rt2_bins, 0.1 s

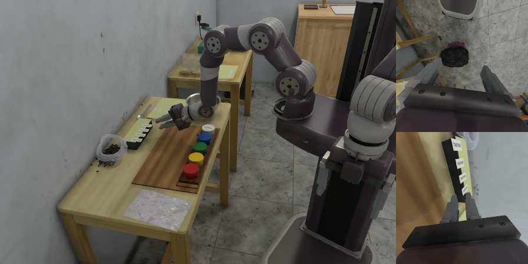R 183 -691 60, 38 -82 -42, 18 -38 91, 20. L 403 89 280, 0 0 -100, 0 100 0, 94. Base. Camera 934 162 755, -63 -55 -55, -63 77 -4

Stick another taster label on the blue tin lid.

0 130 122 125 128 128 128 201 128 128 128 128 128 128 0 128 128 128
